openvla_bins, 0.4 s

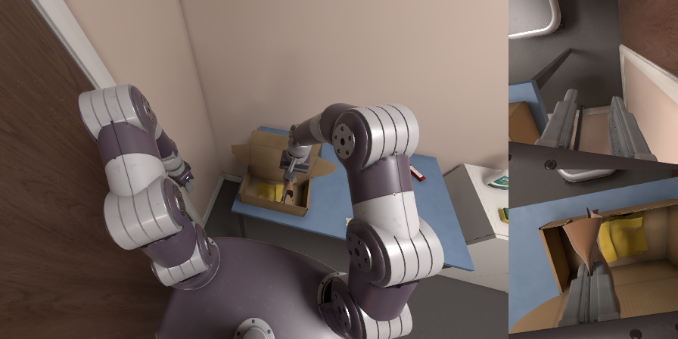R 138 29 737, 0 57 82, -97 -19 14, 4. L -273 67 771, 0 56 83, -83 -46 31, 37. Base. Camera 1676, 0 -57 -82

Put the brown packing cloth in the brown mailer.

92 113 141 143 112 139 0 128 128 128 128 128 128 100 128 128 128
